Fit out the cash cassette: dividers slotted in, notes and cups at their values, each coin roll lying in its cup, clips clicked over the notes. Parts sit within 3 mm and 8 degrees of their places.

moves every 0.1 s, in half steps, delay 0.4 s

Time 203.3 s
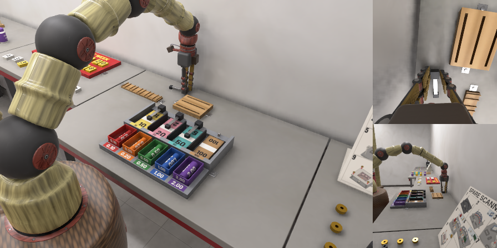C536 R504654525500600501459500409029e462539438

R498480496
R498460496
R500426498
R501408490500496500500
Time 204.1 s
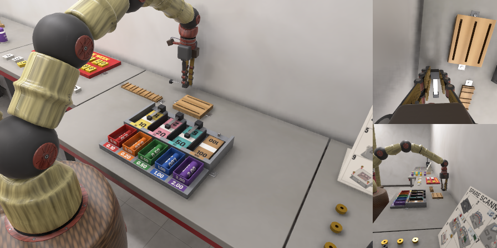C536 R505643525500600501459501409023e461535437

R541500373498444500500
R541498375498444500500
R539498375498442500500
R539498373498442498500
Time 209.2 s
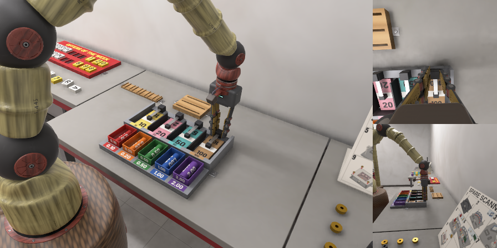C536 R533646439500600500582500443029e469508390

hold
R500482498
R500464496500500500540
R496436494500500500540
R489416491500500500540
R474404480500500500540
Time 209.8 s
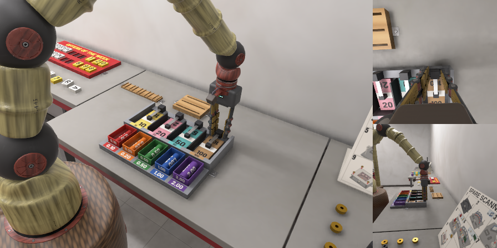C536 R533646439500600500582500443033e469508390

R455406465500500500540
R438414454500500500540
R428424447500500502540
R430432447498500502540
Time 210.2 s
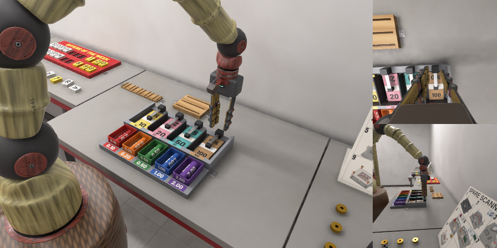C536 R532634439500600500582500443034e464503386

R436440451498500502540
R453456465498500502540
R472472478500500502540
R487486489498500502540
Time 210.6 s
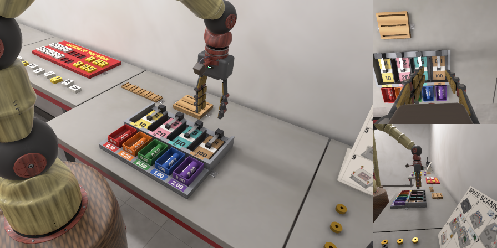C536 R520617430501600501582500443065e448493375

hold
hold
hold
hold
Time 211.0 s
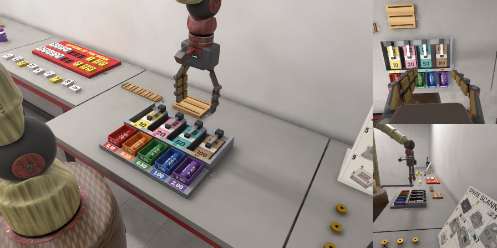C536 R510607423500600501582500443101e436489366

hold
hold
hold
hold
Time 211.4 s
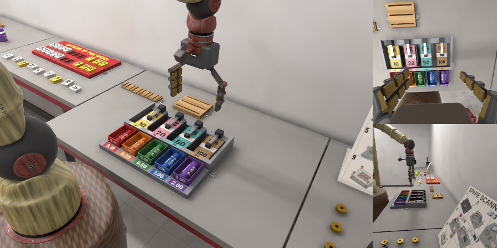C536 R510607423500600500582500443132e436489366

hold
hold
hold
hold
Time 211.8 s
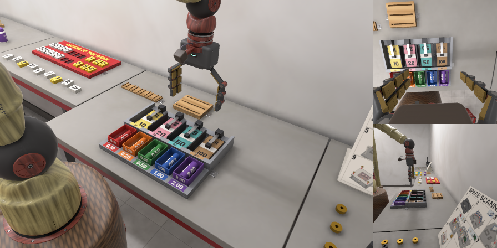C536 R509607422500600500582500443132e436489366

hold
hold
hold
hold
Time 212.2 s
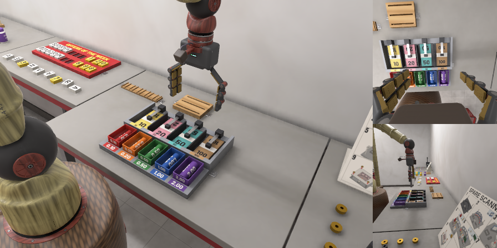C536 R509607422500600500582500443132e436489366

done
